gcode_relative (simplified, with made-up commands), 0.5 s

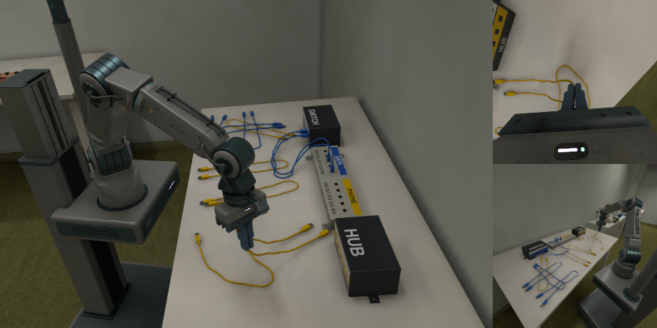R 549 -291 139, 6 -6 -100, -64 -77 1, 2. Base. Camera 755 -984 816, -22 81 -54, 97 21 -8

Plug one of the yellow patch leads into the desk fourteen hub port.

G91 G1 X-35.8 Y-59.5 Z-96.3 A2.8 B3.9 C-4.3 S0.0
